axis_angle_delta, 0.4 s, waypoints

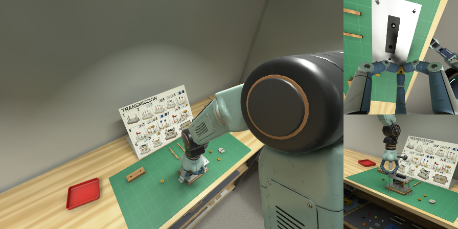R 371 82 90, 1 -2 -100, -98 -18 0, 11, tips 0 -13 132, 12 6 132, -12 7 132. Base. Camera 57 201 724, 75 -8 -66, -11 -99 0

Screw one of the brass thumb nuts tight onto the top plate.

position: 0.0 0.0 -0.5; gripper: 0.0; thumb: 0.0 0.5 -0.2; index: -0.6 -0.3 -0.4; middle: 0.6 -0.4 -0.4
base: 0.0 0.0 0.0
